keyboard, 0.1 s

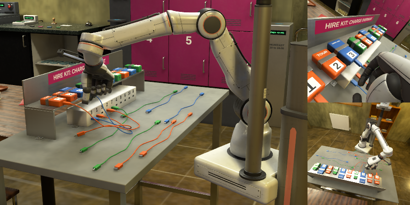R -256 461 1598, -17 98 4, 17 -1 99, 9, tips 24 44 155, 25 88 157, 9 62 105, -14 57 94, -31 56 84. Base. Camera 1401, 0 28 96, 100 0 0

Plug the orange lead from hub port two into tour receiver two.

> d2 f9 s4 q7 x1
